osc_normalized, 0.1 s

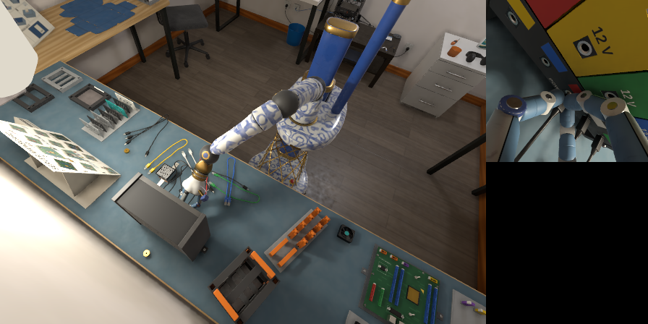R 766 -260 75, 72 -10 -69, 22 -90 36, 4, tips 0 -12 145, 3 2 142, -12 7 146. Base. Camera 963 41 953, -49 -18 -85, -45 89 7

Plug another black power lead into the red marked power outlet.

[0.005, 0.001, 0.002, 0.000, 0.000, 0.000, 1.00, -0.003, 0.007, -0.004, -0.009, -0.004, -0.004, 0.007, -0.007, -0.004, 0.000, 0.000, 0.000]
